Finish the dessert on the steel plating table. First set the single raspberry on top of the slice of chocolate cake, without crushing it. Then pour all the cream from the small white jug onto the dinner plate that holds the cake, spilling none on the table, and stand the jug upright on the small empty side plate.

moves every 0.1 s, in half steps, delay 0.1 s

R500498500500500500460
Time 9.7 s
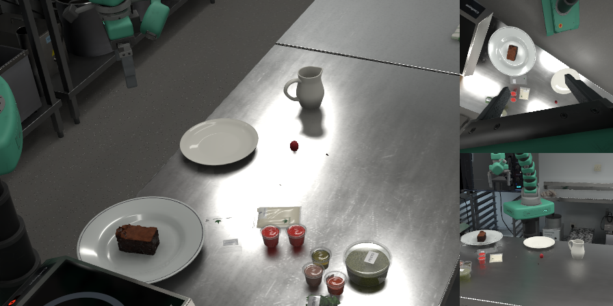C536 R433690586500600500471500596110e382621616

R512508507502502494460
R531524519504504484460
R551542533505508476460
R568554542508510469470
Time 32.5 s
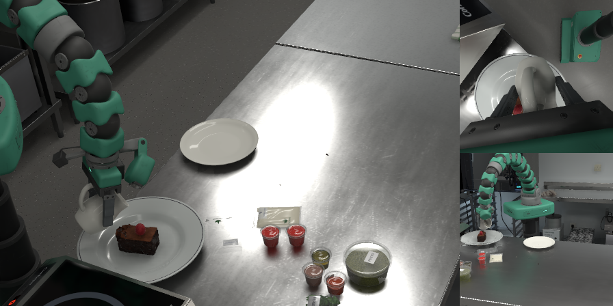C536 R411759557478597489453500589074e392655594

R504500501488500521500
R502496501490500520500
R501496503491500518500
R502496501492500516500
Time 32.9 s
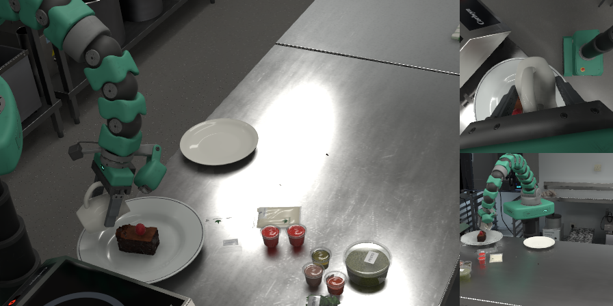C536 R411759557462590480454500589074e402660600

R502494501492500514500
R502494501492500514500
R503492503492500514500
R503492503492500514500
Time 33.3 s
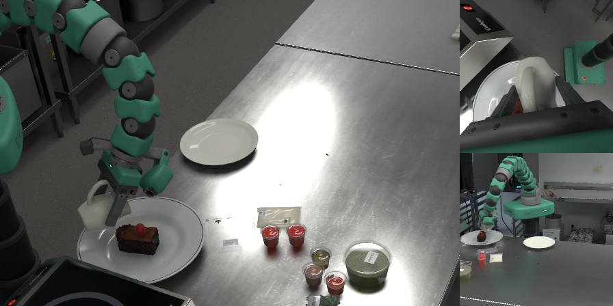C536 R412759557452584475454500589074e408665603

R502490501492500514500
R504490500492500514500
R504490501492500514500
R503490503492498516500
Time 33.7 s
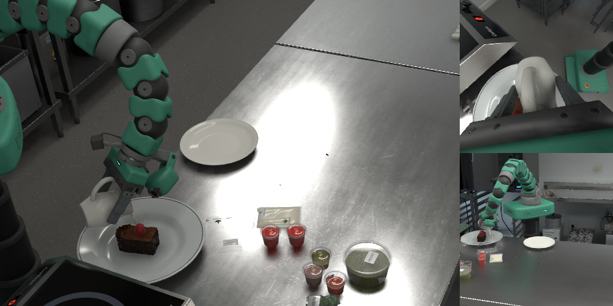C536 R413757558444577471454500589074e413669606

R503488503492498516500
R503488503492500514500
R504488500492500514500
R504490500492500516500
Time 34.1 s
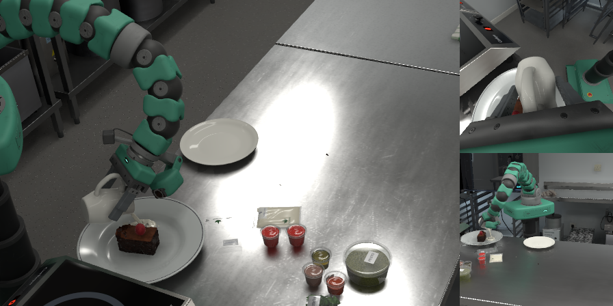C536 R414756558436569466453500588074e417674609

R505490504492500516500
R507486505492500516500
R507482505491500518500
R507484503490500520500
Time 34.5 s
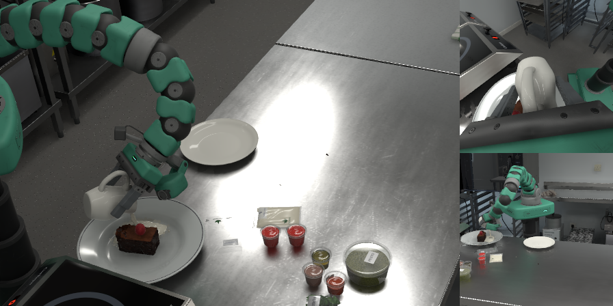C536 R415754559428559462454500589074e422681611

R505486504490500520500e530536516
R507486503489500517500e531532519
R509484506491498518500e528532522
R508486501492498514500e528528522
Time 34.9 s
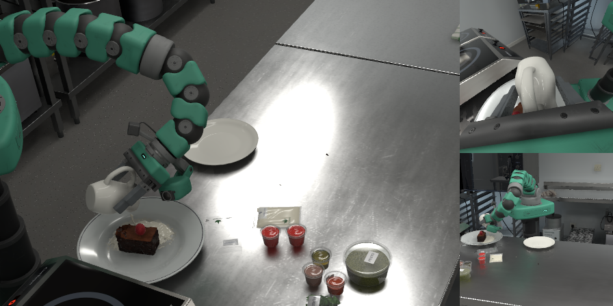C536 R417751560421545459454500589074e428688614

R505490504493500512500e527526525
R499492502494500509500e515518521
hold
hold
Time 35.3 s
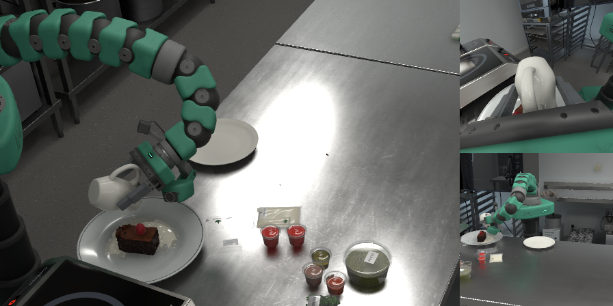C536 R418750560417536457454500589074e432694619

R499496502
hold
hold
hold
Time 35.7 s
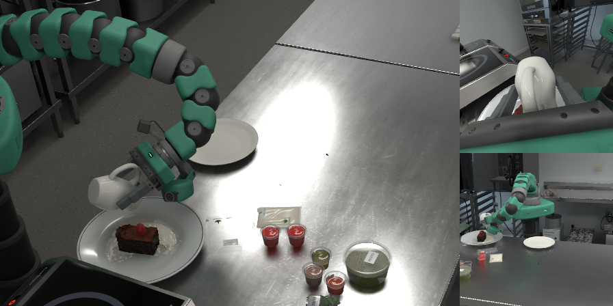C536 R418749560417536457454500589074e432693619

hold
hold
hold
hold
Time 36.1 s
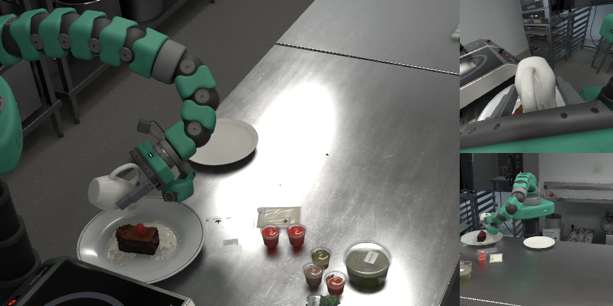C536 R418749560417536457454500589074e432693619

hold
hold
hold
hold
